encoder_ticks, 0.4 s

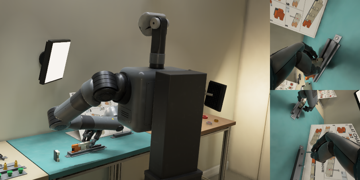R joints 28 44 -33 101 61 -58 -46, 620 -154 935, 36 -9 -93, 22 97 -1, 1, tips 18 36 123, 24 54 124, 6 53 125, -13 41 60. L joints 45 34 -80 107 13 -107 74, 481 100 883, -10 53 -84, -99 -8 6, 34, tips 17 -22 124, 26 -72 124, 6 -72 124, -13 -40 66. Torso joints 729. Camera -1004 782 1504, 82 -53 -19, -53 -84 6
2372,2550,1671,3202,2744,1391,1526,1,18,36,123,24,54,124,6,53,125,-13,41,60,2556,2433,1134,3271,2191,833,2894,34,17,-22,124,26,-72,124,6,-72,124,-13,-40,66,729

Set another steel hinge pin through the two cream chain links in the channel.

2372,2551,1672,3203,2744,1391,1527,0,18,39,123,24,52,124,6,51,123,-13,41,61,2568,2443,1139,3293,2206,818,2893,33,17,-22,124,26,-72,125,6,-72,124,-13,-40,66,729
